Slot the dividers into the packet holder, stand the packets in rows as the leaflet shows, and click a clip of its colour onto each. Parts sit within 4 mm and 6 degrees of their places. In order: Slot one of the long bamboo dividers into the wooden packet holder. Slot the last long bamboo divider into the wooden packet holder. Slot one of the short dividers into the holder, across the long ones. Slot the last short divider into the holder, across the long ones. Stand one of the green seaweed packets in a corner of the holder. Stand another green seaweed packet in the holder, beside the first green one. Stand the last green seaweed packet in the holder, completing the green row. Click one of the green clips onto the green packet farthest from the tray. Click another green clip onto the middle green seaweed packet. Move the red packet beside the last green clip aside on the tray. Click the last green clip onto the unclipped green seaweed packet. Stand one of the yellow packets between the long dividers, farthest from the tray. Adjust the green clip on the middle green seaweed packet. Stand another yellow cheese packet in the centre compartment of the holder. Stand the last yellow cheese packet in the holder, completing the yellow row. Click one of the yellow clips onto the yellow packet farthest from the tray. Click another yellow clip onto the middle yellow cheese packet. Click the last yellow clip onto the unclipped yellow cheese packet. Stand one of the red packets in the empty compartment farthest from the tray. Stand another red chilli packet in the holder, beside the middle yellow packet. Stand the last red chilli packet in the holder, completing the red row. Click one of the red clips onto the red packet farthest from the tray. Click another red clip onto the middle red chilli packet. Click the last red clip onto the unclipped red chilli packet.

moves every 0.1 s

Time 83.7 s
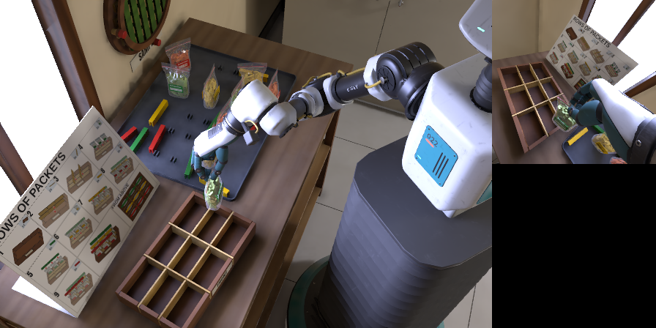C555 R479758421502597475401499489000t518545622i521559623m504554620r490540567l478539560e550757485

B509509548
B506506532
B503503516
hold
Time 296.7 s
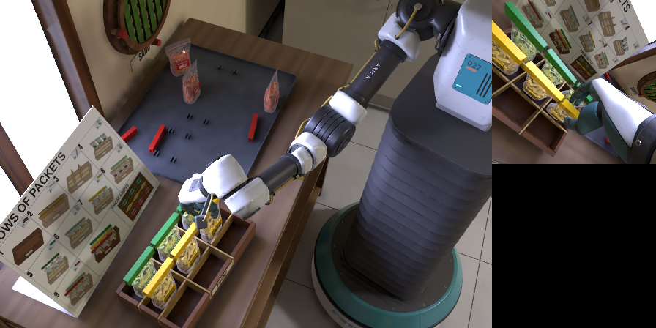C555 R475773409522597507409518538032t515523625i523570626m506571625r490540566l478539559e550739443

R509499509507500505500
R509499509507501505500
R507499507505501504500
R505499504
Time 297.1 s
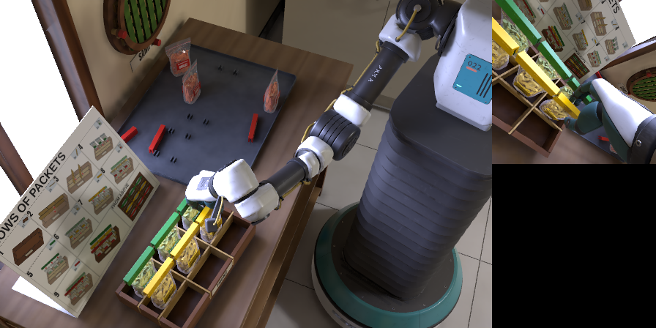C555 R478773412517598514409510540033t515523625i523570626m507571625r490540566l478539559e553743444

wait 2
R501498500
Rt501508500i498493500m497492500
Rt502519498i499488497m497489497
Rt502519498i499487497m498488496
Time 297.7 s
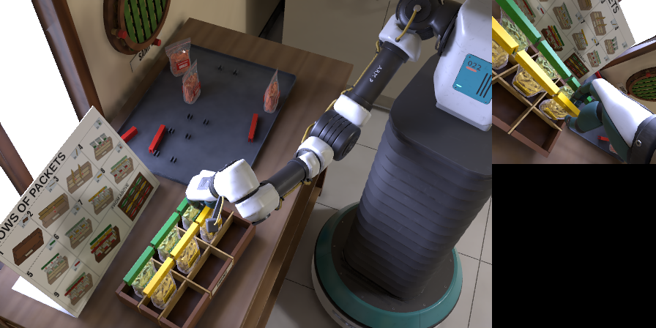C555 R478773412517597514409510540018t516531624i522564625m504564625r490540566l478539559e554744444

Rt502518497i499488496m500488495
Rt503521494i499489496m501489495
Rt503525491i499489496m501489494
Rt502527490
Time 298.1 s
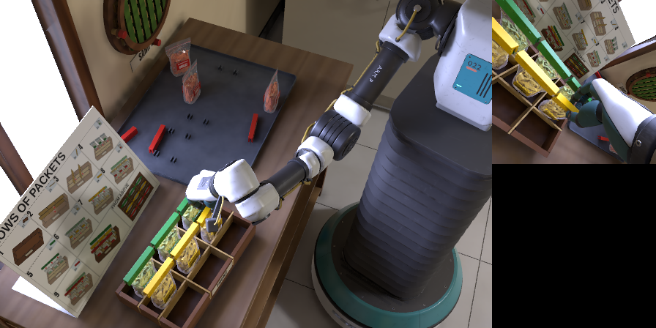C555 R478773412517597514409510540008t517537625i522561624m504559622r490540566l478539559e553744444

Rt501527489
hold
Ri499488495
hold
hold
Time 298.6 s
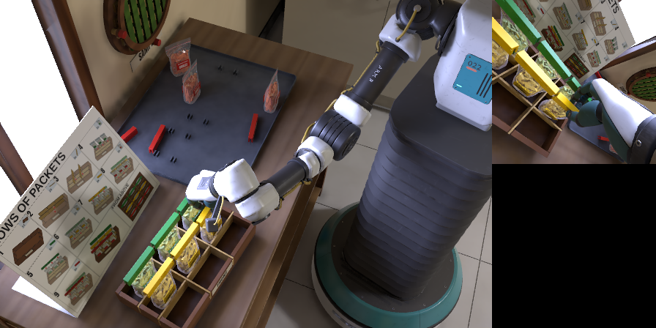C555 R478773412517597514409510540008t517538625i522562624m504560622r490540566l478539559e553744444

R502506501
R502513501
R502513501
hold
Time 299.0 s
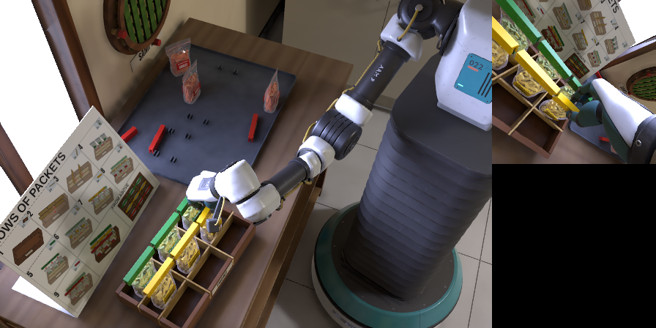C555 R478774412516598514409509540007t516538625i522561623m504559622r490540566l478539559e554744444

hold
R502510501
R502505501
R502499501
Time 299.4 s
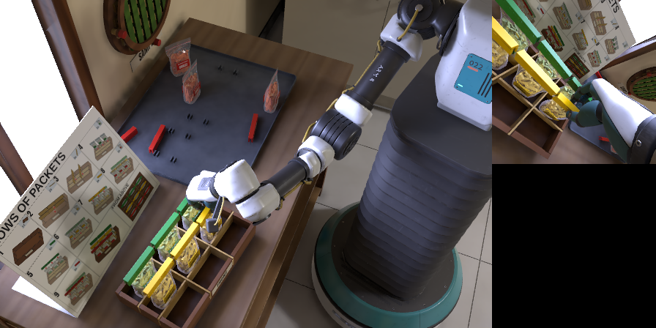C555 R478774412516598514409509540007t516537625i522561623m504559622r490540566l478539559e553744444

R502493501
R502488501
R502488500500500501500
R503492500
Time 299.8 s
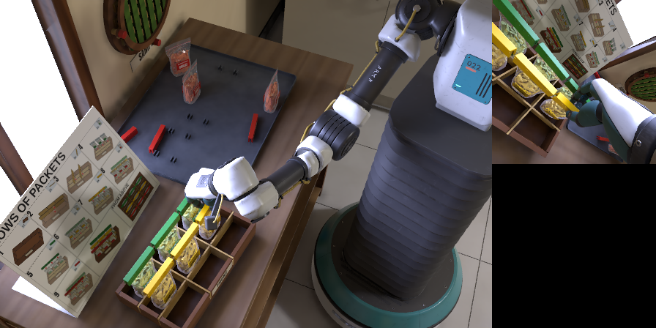C555 R478771413517598514409510540008t517537625i522561624m504559622r490540566l478539559e553743444

hold
hold
hold
R501499500499501500500
R501500501498503499500
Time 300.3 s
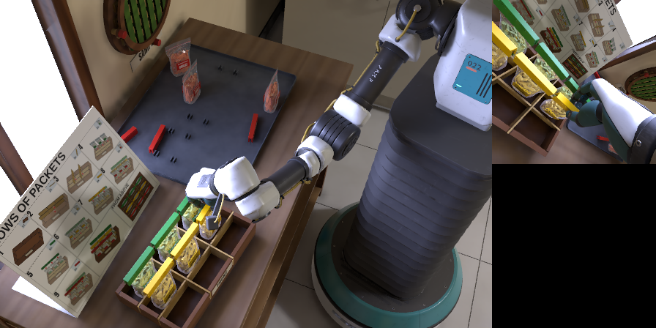C555 R478771413517598514409510540008t517537625i522561624m504559622r490540566l478539559e553743444

R502500502498504499500
R502500502498503499500
R502503501
R501505501499501500500
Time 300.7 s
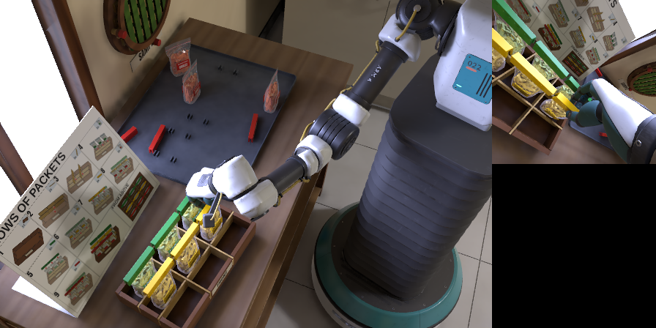C555 R478773413519598510411512544008t517537625i522561624m504559622r490540566l478539559e553744445

R501504500
hold
R502499500
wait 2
Rt500514496i499494498m500495498
Rt501500500i500499500m500499500
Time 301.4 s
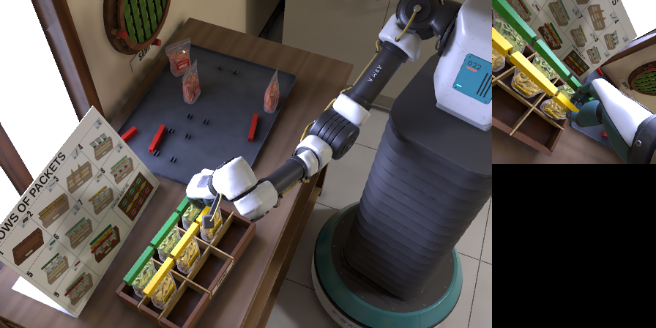C555 R478774413518598510411512544009t516537625i522561624m504560622r490540566l478539559e553744445

Rt500498500i500502500m500502500
Rt500496499i500504500m500504500
Rt499487499i500511501m500511501
Rt499487499i501512502m501513503
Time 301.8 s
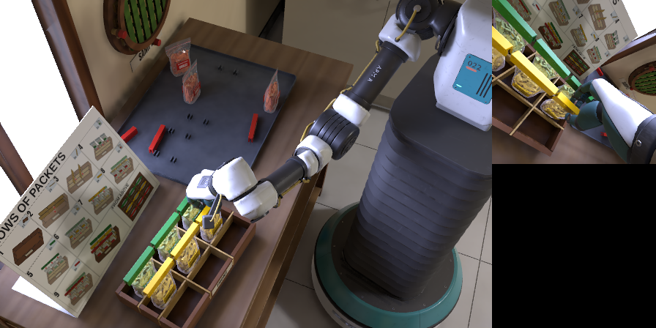C555 R478774413519598510411512544025t516528625i522569624m504567623r490540566l478539559e553744445

Rt499491499i501507501m502507502
Rt499498500i501499501m502500502
Ri501495500m501497501
hold
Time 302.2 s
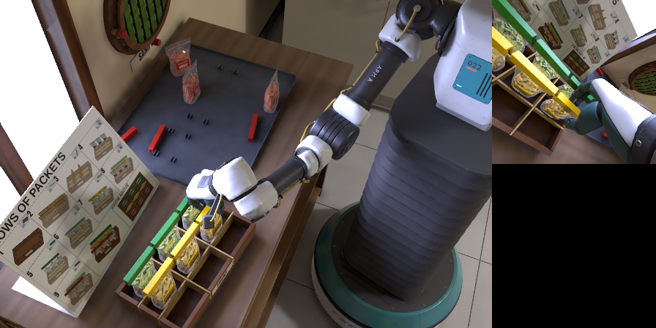C555 R478774413519598510411512544033t515523625i523571626m506571625r490540566l478539559e553744445

Rt500501500i500498500
Rm501500500
R501492500
R501480500
R501470500
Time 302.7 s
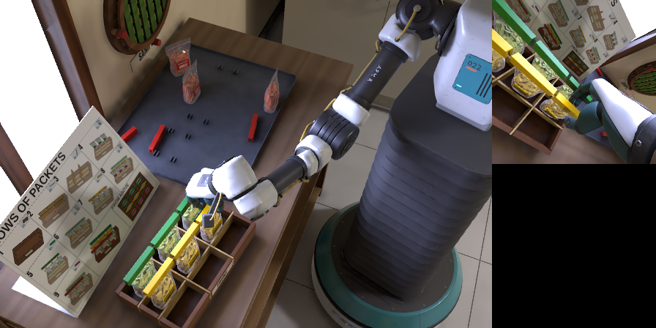C555 R478771413519598510411512544030t515524625i523569626m507570625r490540566l478539559e553743445

R502468501
R502475501
hold
hold
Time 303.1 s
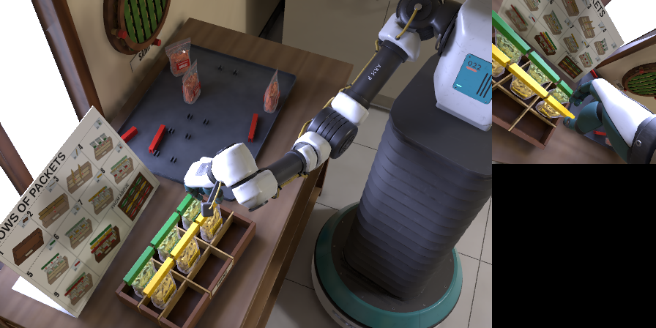C555 R478762413518598510411512544030t515524625i523569626m507570625r490540566l478539559e551740443

hold
hold
B500500499
B500499492
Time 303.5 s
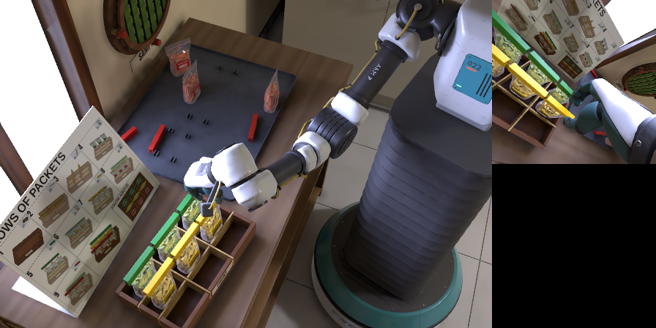C555 R478762413519598510411512544030t515524625i523569626m507570625r490540566l478539559e551740443

B500499478
R501498501 B501498461
B501497446
B501497436
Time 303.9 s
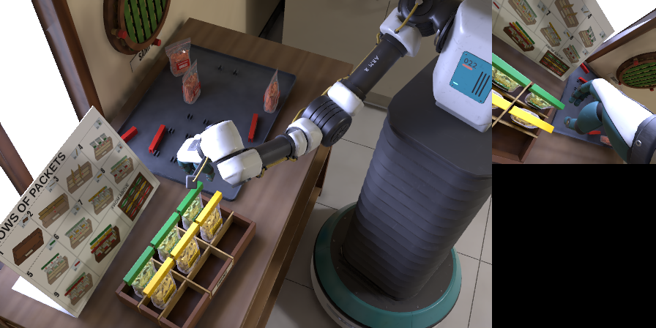C555 R472762433520598508417512555030t515524625i523569626m507570625r490540566l478539559e548740452

B501497429
B501496426
B501496427
B501497433
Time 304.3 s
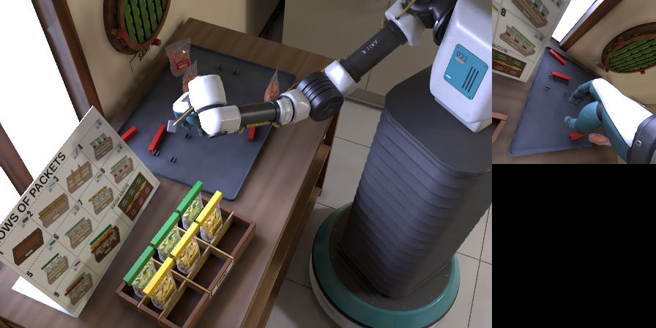C555 R467762469521598503430512571030t515524625i523569626m507570625r490540566l478539559e546740472

B501497444
B501497456
B500498472
B500500488
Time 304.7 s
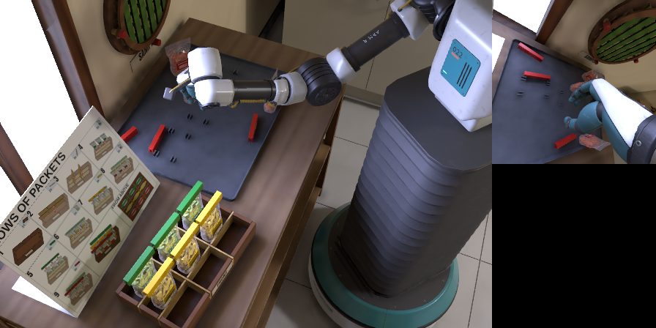C555 R468762488521598501439513578030t515524625i523569626m507570625r490540566l478539559e547740484

hold
hold
hold
hold
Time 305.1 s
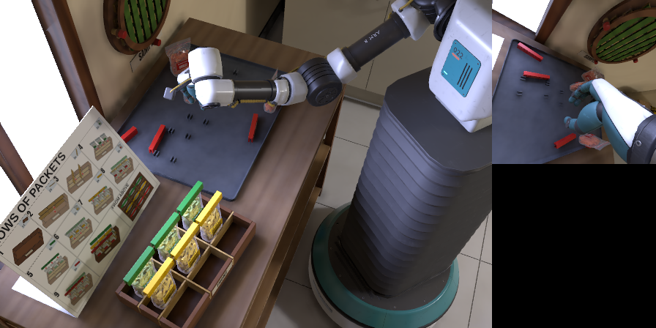C555 R468762488521598501439512578030t515524625i523569626m507570625r490540566l478539559e547740484

hold
hold
hold
R500498508500496501500
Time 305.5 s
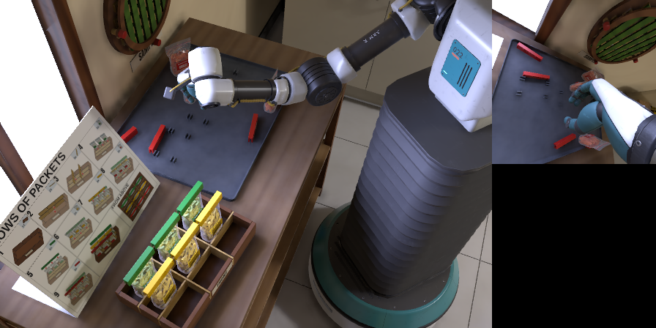C555 R468762488521598501438512578030t515524625i523569626m507570625r490540566l478539559e547740484

R498498519500492502500
R496498531499488504500
R494498538498486505500
R494499543498484505500
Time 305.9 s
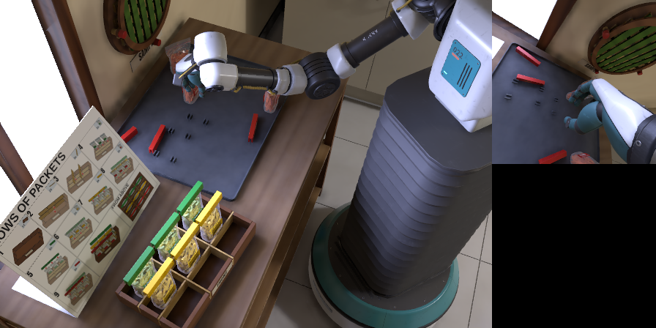C555 R465763501516599503425510566030t515524625i523569626m507570625r490540566l478539559e548745495

R493499544498483505500
R493498544497482505500
R493498544497482505500
R494498544497482505500
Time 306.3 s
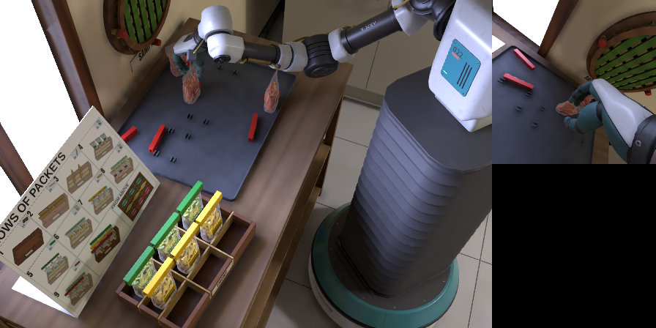C555 R462763519509600502411507545030t515524625i523569626m507570625r490540566l478539559e551748516

R494499543497483504500
R494502540496485504500
R495507534496487504500
R498514520498492502500
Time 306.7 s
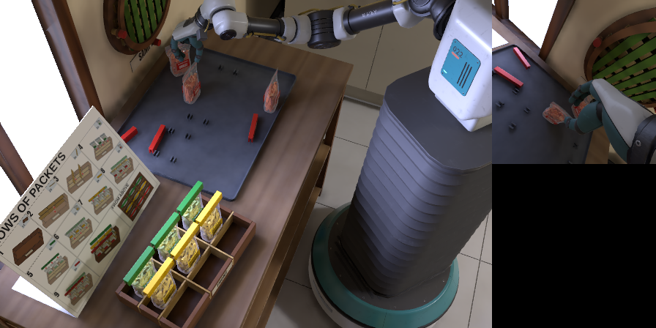C555 R459765533504600499404504527030t515524625i523569626m507570625r490540566l478539559e555745539

R500518508
R501514500
R501505499500500501500
hold
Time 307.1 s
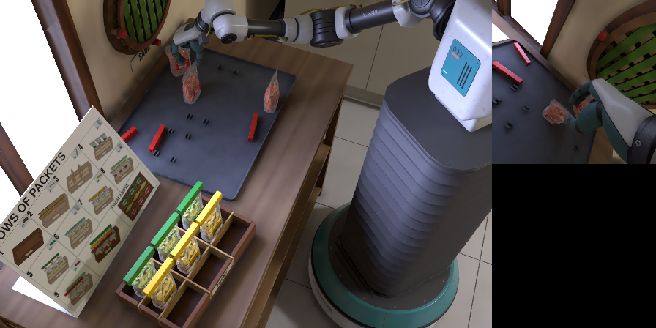C555 R459770535504600499403504524030t515524625i523569626m507570625r490540566l478539559e558745541

hold
hold
R501505501
R501513501
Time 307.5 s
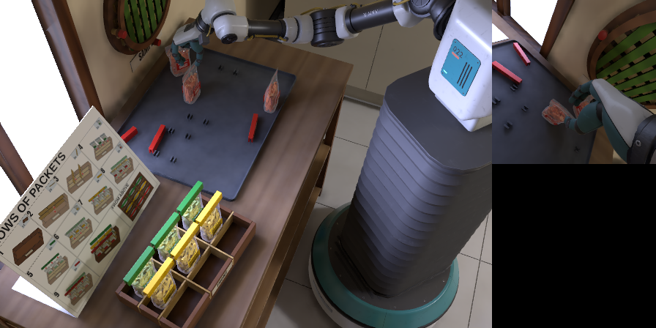C555 R459772536503600499403503524030t515524625i523569626m507570625r490540566l478539559e558746541

R502517501
R502515500
R501513499
R501512499
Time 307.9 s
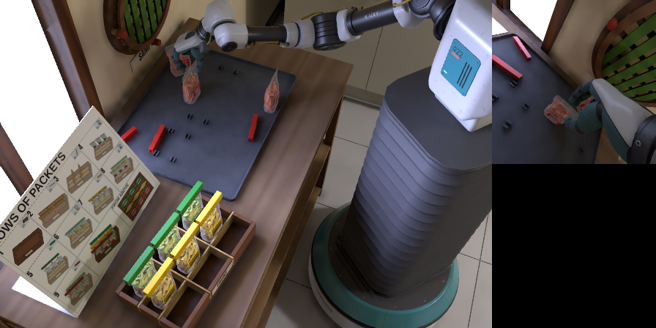C555 R459779536503600499403503524030t515524625i523569626m507570625r490540566l478539559e559748541

R502507499
hold
hold
hold
Rt500508501i499496501m498496501
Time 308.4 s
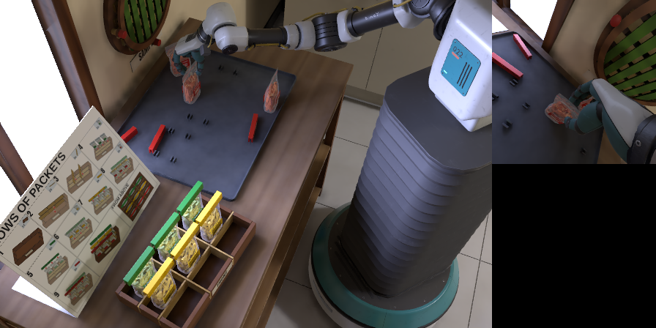C555 R459780536503600499403503524030t515524625i523569626m507570625r490540566l478539559e560748540

Rt500511499i499492498m498492497
Rt501513499i499492498m498492497
Rt502515497i499492498m499492497
Rt502513497i499492497m500493497
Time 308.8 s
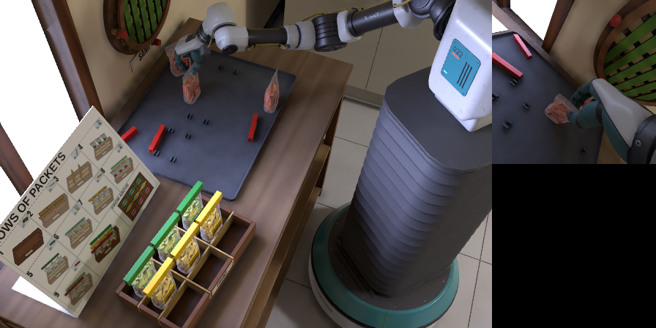C555 R459780536503600499403503524004t517540623i522559624m504560622r490540566l478539559e560748540

Rt502511497i499492497m500493497
Rt501510497i499492497m500493497
Rt502514496i499492497m500493497
Rt501515494m500493496
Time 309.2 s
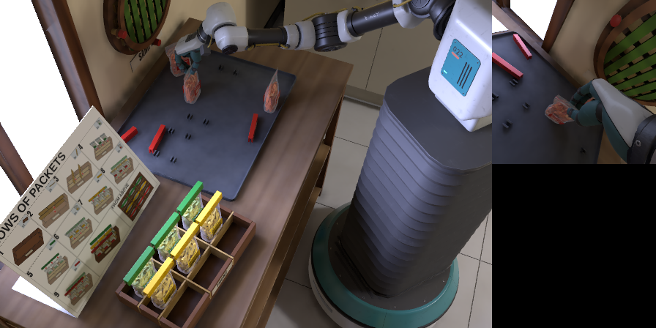C555 R459780536503600499403503524000t517544623i521557623m504555621r490540566l478539559e560748540

Rt501518492m500493496
R501498500t501519491
Rt501520490m501493496
hold
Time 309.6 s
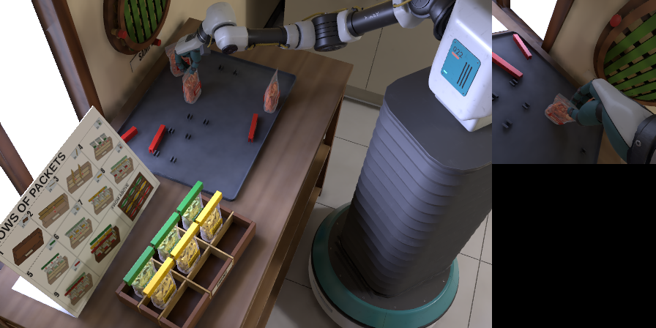C555 R459780536503600499403503524000t517545623i521558623m504555621r490540566l478539559e560748540

R501492499
R501482499
R500470494500502500500
R499462486500506500500
